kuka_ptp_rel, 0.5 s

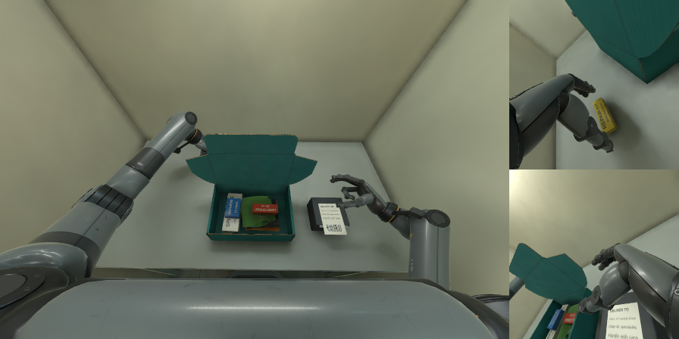R joints -25 13 27 117 102 -73 8, 396 -280 173, 10 98 -17, 99 -10 -1, 80, tips 17 -2 124, 28 95 125, 6 95 125, -13 40 66. L joints 38 34 -30 71 82 -80 -73, 600 177 72, 0 -1 -100, 6 100 -1, 96, tips 17 13 122, 29 -104 124, 6 -107 125, -13 -40 67. Torso joints 754. Base. Head 0 54. Camera 123 0 679, 58 0 -81, 0 -100 0

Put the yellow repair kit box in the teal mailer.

R: PTP_REL {A1 0.07, A2 0.02, A3 -0.02, A4 -0.07, A5 -0.04, A6 0.01, A7 0.02}
R: GRIP(80.0)
L: PTP_REL {A1 0.66, A2 -1.73, A3 0.01, A4 -3.67, A5 0.75, A6 0.68, A7 -2.93}
